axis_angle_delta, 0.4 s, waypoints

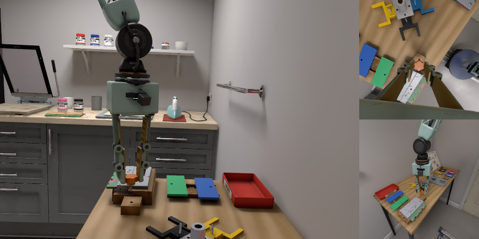R 735 171 107, 0 -1 -100, -93 -38 0, 35. Base. Camera 834 -568 368, 3 99 -15, 100 -3 4

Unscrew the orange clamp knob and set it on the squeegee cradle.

position: 0.4 -0.7 -1.9; gripper: 2.5
base: 0.0 0.0 0.0
